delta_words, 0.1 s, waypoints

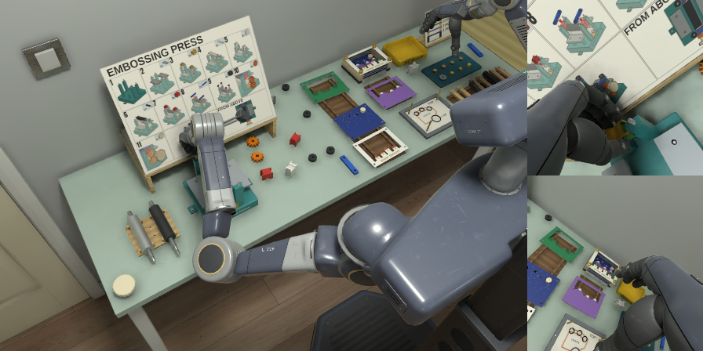R 467 790 1018, 0 100 0, -52 0 86, 96, tips 15 -12 123, 21 106 124, 4 106 125, -13 107 122, -28 104 102. L -159 1000 803, 5 100 -5, 48 -7 -87, 16, tips 15 -32 126, 23 -63 125, 4 -63 123, -12 -69 122, -27 -71 109. Base. Camera 1124, 0 81 59, 100 0 0

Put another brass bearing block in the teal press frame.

R right 0 tipaway 0 L right 1 down 12 near 1 tipaway 5 tipleft 3 close 15t500487497i500506499m500505498r500500500l500500500 B500500500
